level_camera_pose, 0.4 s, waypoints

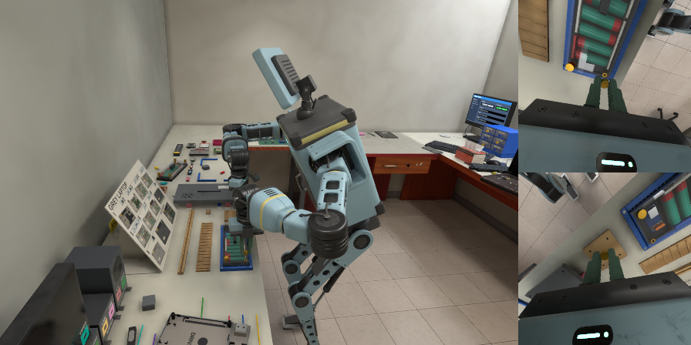R -63 646 1191, 2 100 -1, -32 -1 -95, 14. L -22 661 877, 0 100 -1, 98 0 19, 14. Base. Camera 1530, 1 39 92, 100 -4 0
R484661548502600499468499405014 L494665469500600499598500519014 B500500500

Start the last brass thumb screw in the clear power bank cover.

R478660535502600498548497412011 L494665469500600499598500519011
